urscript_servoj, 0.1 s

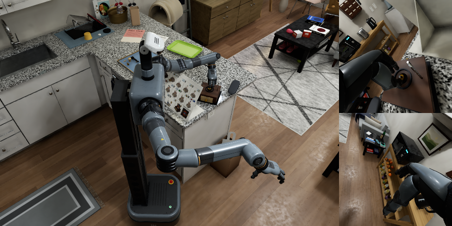R joints 52 93 -53 98 86 -51 20, 628 -445 397, 0 0 -100, 100 7 0, 96, tips 16 -13 122, 29 106 123, 6 107 124, -18 107 121. L joints 26 47 12 43 71 -100 -109, 463 551 121, -2 -2 -100, -19 98 -2, 28, tips 17 -25 124, 26 -69 125, 6 -69 125, -13 -40 66. Torso joints 925. Base. Camera 224 -1112 1494, -4 70 -71, 100 3 -2
servoj([0.9136, 1.6168, -0.9218, 1.7075, 1.4999, -0.8833, 0.3433]) # right
rq_move(0) # right
set_thumb([0.016, -0.013, 0.122]) # right
set_index([0.029, 0.106, 0.123]) # right
set_middle([0.006, 0.107, 0.124]) # right
set_ring([-0.018, 0.107, 0.121]) # right
servoj([0.4473, 0.8176, 0.2008, 0.7520, 1.2450, -1.7480, -1.8940]) # left
rq_move(181) # left
set_thumb([0.017, -0.025, 0.124]) # left
set_index([0.026, -0.069, 0.125]) # left
set_middle([0.006, -0.069, 0.125]) # left
set_ring([-0.013, -0.040, 0.066]) # left
set_torso([0.925])
set_base([0.000, 0.000, 0.0000])

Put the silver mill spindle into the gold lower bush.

servoj([0.9130, 1.6180, -0.9216, 1.7085, 1.5003, -0.8825, 0.3434]) # right
set_thumb([0.017, -0.012, 0.122]) # right
set_index([0.029, 0.107, 0.123]) # right
servoj([0.3991, 0.8300, 0.2441, 0.8805, 1.2634, -1.8034, -1.8140]) # left
set_base([0.000, 0.000, -0.0001])
